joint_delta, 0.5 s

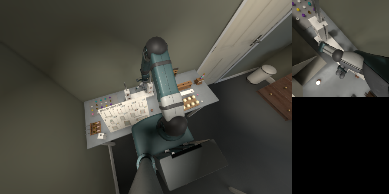R joints 2 54 102 29 -8, 481 -1 208, -66 -6 -74, 74 8 -67, 0, tips 107 38 68, 20 40 112, 5 40 110. Torso joints 875. Base. Head -18 62. Camera 2 153 1028, 45 -14 -88, -31 -95 0

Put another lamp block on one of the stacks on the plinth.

R549480573452667501t500500500i500500500m500500500 B500500500
